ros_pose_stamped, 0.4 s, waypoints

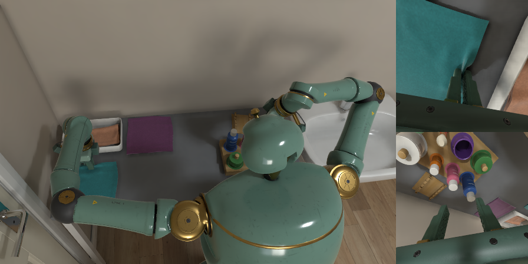R 408 -99 221, 32 26 -91, -64 77 0, 48. L 513 516 15, -9 2 -100, 99 -15 -9, 5. Base. Camera -149 337 996, 58 -21 -79, -27 -96 6
right_pose: {position: {x: 0.4085, y: -0.0991, z: 0.2213}, orientation: {x: -0.334, y: 0.919, z: 0.071, w: 0.199}}
right_gripper: {position: 0.0483}
left_pose: {position: {x: 0.5128, y: 0.5156, z: 0.0146}, orientation: {x: -0.757, y: -0.652, z: 0.027, w: 0.035}}
left_gripper: {position: 0.0055}
base: {forward: 0.0000, left: 0.0000, turn_left: 0.000}

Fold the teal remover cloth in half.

right_pose: {position: {x: 0.4083, y: -0.0990, z: 0.2214}, orientation: {x: -0.334, y: 0.919, z: 0.071, w: 0.199}}
left_pose: {position: {x: 0.5123, y: 0.5154, z: 0.0139}, orientation: {x: -0.757, y: -0.652, z: 0.027, w: 0.036}}
left_gripper: {position: 0.0004}
